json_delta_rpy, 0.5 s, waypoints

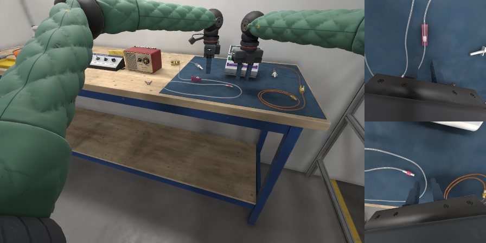R 921 161 954, 0 0 -100, 52 -85 0, 28. L 950 331 955, 0 0 -100, 95 30 0, 28. Camera 143 45 1256, 71 38 -59, 47 -88 0

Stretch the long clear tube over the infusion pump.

{"right": {"position": {"x": -11.2, "y": -4.4, "z": -43.3}, "rotation": {"roll": -0.2, "pitch": 0.1, "yaw": -3.0}}, "left": {"position": {"x": -4.8, "y": -1.8, "z": -42.2}, "rotation": {"roll": -0.1, "pitch": 0.0, "yaw": 0.5}}}
